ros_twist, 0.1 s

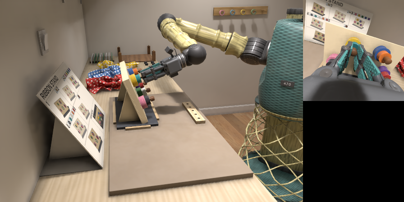R 749 -431 982, 72 -60 -34, -64 -77 0, 15. Base. Camera 1474 235 1262, -70 -61 -37, -65 76 -2

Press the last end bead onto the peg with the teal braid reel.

twist: {linear: {x: 0.000, y: 0.000, z: 0.000}, angular: {x: 0.00, y: 0.00, z: 0.00}}
gripper: {position: 0.000}
cmd_vel: {linear: {x: 0.000, y: 0.000}, angular: {z: 0.00}}
